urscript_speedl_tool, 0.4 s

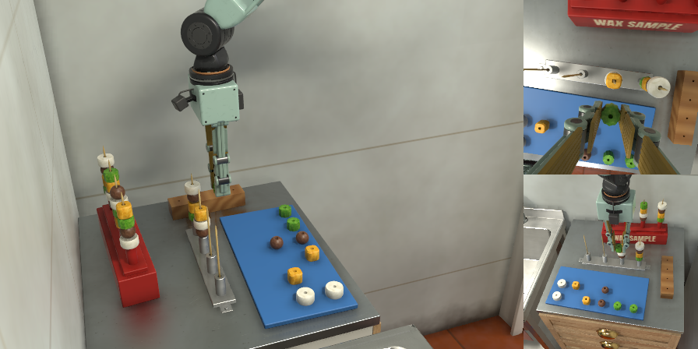R -112 606 1118, 0 100 0, -30 0 95, 30. Camera 1689, -1 47 88, 100 3 0

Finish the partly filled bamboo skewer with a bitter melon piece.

speedl(in_tool([0.025, -0.002, -0.056, 0.00, 0.01, -0.02]), a=5)
rq_move(218)
